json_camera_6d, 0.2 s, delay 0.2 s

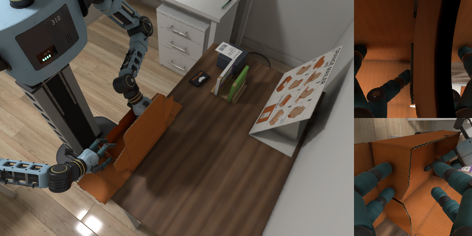R -266 125 989, 43 -27 86, 32 -85 -43, 50, tips 19 -33 131, 19 33 131, -19 33 131, -19 -34 131. L -89 23 1113, 52 71 48, 53 -71 47, 110, tips 17 63 131, 19 -64 130, -19 -6 130, -19 8 130. Base. Camera 1776, 1 -54 -84
{"right": {"position": [-0.266, 0.125, 0.989], "rotation": [-0.846, -0.456, 0.276, 0.318, -0.847, -0.426], "gripper": 0.050, "thumb": [0.019, -0.033, 0.131], "index": [0.019, 0.033, 0.131], "middle": [-0.019, 0.033, 0.131], "ring": [-0.019, -0.034, 0.131]}, "left": {"position": [-0.089, 0.023, 1.113], "rotation": [-0.670, -0.007, 0.743, 0.529, -0.707, 0.470], "gripper": 0.110, "thumb": [0.017, 0.063, 0.131], "index": [0.019, -0.064, 0.130], "middle": [-0.019, -0.006, 0.130], "ring": [-0.019, 0.008, 0.130]}, "base": [0.000, 0.000, 0.000]}

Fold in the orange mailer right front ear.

{"right": {"position": [-0.239, 0.090, 1.013], "rotation": [-0.879, -0.411, 0.243, 0.288, -0.862, -0.417], "gripper": 0.050, "thumb": [0.019, -0.032, 0.131], "index": [0.019, 0.032, 0.131], "middle": [-0.019, 0.033, 0.131], "ring": [-0.019, -0.034, 0.132]}, "left": {"position": [-0.091, 0.026, 1.121], "rotation": [-0.669, -0.012, 0.743, 0.529, -0.710, 0.465], "gripper": 0.108, "thumb": [0.019, 0.062, 0.131], "index": [0.019, -0.062, 0.132], "middle": [-0.019, 0.008, 0.122], "ring": [-0.019, -0.003, 0.125]}, "base": [0.000, 0.000, 0.000]}
